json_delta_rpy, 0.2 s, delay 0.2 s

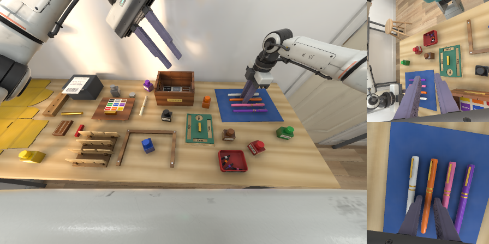R 579 -302 18, 0 0 -100, -100 -1 0, 25. L 483 31 270, -30 -64 -71, -8 76 -65, 29. Base. Head 0 56. Camera 141 0 457, 56 0 -83, 0 -100 0

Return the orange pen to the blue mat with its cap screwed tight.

{"right": {"position": {"x": -0.1, "y": -0.1, "z": 16.9}}}
